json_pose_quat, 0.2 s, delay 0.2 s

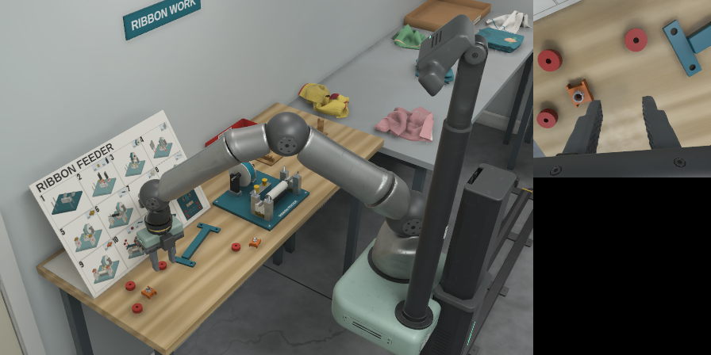R 549 354 79, 0 0 -100, -27 -96 0, 39. Base. Camera -327 1136 1174, 47 -67 -58, -81 -58 1
{"arm": {"position": [0.549, 0.354, 0.079], "rotation": [0.001, 0.991, -0.134, 0.000], "gripper": 0.039}, "base": [0.000, 0.000, 0.000]}

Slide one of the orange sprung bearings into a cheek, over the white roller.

{"arm": {"position": [0.558, 0.410, 0.046], "rotation": [0.001, 1.000, -0.025, 0.001]}}
